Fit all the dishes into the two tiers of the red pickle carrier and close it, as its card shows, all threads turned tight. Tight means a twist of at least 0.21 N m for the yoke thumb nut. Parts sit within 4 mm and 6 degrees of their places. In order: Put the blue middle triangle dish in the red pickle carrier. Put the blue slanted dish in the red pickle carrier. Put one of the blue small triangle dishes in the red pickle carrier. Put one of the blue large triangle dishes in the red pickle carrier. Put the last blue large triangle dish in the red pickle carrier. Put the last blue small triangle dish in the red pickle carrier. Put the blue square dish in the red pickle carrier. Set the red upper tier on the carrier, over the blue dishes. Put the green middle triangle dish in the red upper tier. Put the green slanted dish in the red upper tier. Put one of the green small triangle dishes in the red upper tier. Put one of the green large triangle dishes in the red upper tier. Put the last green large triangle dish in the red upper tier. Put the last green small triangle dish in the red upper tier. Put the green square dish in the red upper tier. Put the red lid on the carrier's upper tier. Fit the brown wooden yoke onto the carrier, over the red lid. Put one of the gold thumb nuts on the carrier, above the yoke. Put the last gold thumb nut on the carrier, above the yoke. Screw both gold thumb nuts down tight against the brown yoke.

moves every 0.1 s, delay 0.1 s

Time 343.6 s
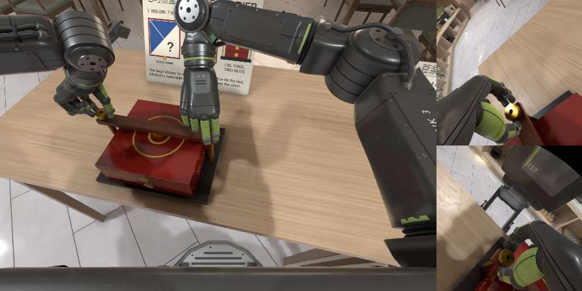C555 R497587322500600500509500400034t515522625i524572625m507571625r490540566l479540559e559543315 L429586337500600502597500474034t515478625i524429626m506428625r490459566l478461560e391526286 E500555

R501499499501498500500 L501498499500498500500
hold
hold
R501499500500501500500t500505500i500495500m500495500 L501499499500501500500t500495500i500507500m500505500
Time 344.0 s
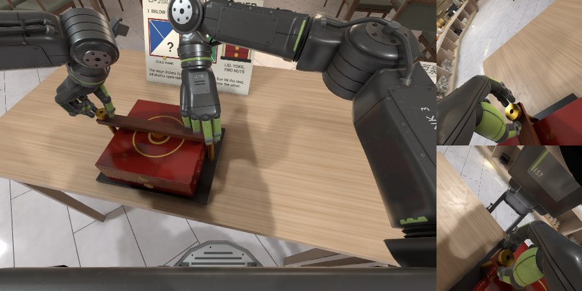C555 R497587322500600500514500401034t515522625i524572625m507571625r490540566l479540559e557541315 L429586337500600502598500479034t515478625i524429626m506428625r490459566l478461560e392524288 E500555

R501499499500502500500 L501499499500502500500
R501499499500503500500t500505500i500495500m500494500 L502499499500503500500t500495500i500507500m500506500
R501499499500506500500t500505500i500494500m500494500 L502499499500506500500t500495500i500502500m500506500
R501500499500515500500t500500499m500499500 L501499499500515500500t500500499i500502499m500506500
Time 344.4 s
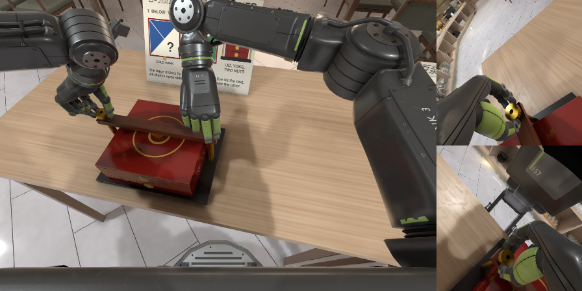C555 R497587322500600500510500400025t515527625i524567626m507567626r490540566l479540559e557541315 L429586337500600502597500475024t515473625i524434626m506434626r490459566l478461560e392525288 E500555

R502500499501525500500t501506498i500497499m499496498e521499499 L501499499500525500500t500494498i499508498m500503498
R502500499501537500500t502518495i499493498m499491496r500500498l500500498 L502499499500537500500t501482494i498513496m500507496r500500497l501499498
R501500499501547501500t503528490i498488495m499485493r500500497e542497494 L502499499500547499500t502472491i497517495m499511495e471513464
R501499499501552501500t503530489i498486495m499483493r500500497l501500497 L502498499501552499500t503469488i497519493m499513494r500500497l501500497
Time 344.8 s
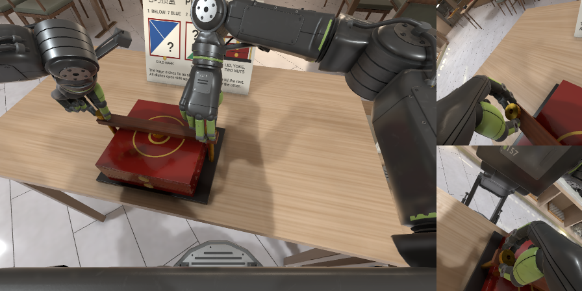C555 R497587322501600500466501406021t515529624i524564625m506566626r490540565l478540558e566541315 L429587337501600501577500436021t515472624i524435626m506436625r490459565l479461559e386527281 E500555

R501499499501552501500m499483493r500500497e546492487 L502498498501552499500r500500497l501500497
R500499500500550501500r500500497l501501498 L501498499501550499500t503472489m500514494r500500497
R501499500500547501500r500500497l500500498e532481484 L501498499501548499500r500500497l500500498
R501499500501545501500r500500497l500500498 L502498499501546499500r500500497l500500498
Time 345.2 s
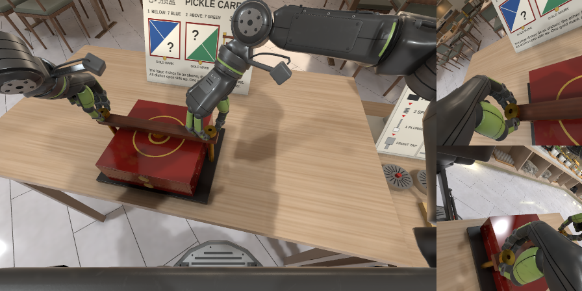C555 R497587322501600499410501456019t516530624i525563625m506565625r490540561l479540555e585537310 L429587337501600499511499401019t515470624i524435626m505436625r490459561l479460555e374536263 E500555

R501499500501543501500e517466482 L502498499501543499500
R501499501501540501500r500501497l500501498e504456482 L501497499501540499500t504472489r500499497l500499498
R502499501501535501500 L501497499501535499500
R502499501501531501500e487456483 L502498499501530499500
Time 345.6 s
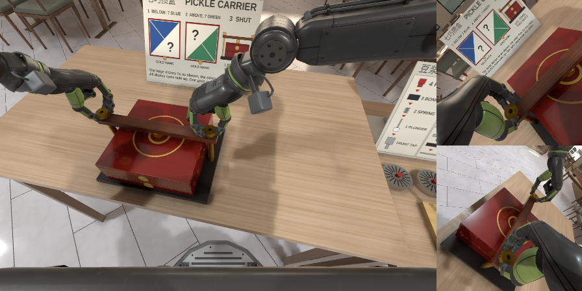C555 R497587322500600499401501516019t516530624i525563625m506565625r490541558l478541553e592522302 L429587337501600499450500413019t514470624i524435626m505436625r490459558l479460553e371542256 E500555

R502499501501529500500r500501499l500501498 L502497499500528499500r499499499l500499499
R502499501501529499500e480468489 L502497499500528500500
R502499501501529499500e488489498 L502498499500529500500
R503499501501529500500r499501499e493505507 L502497499500529500500
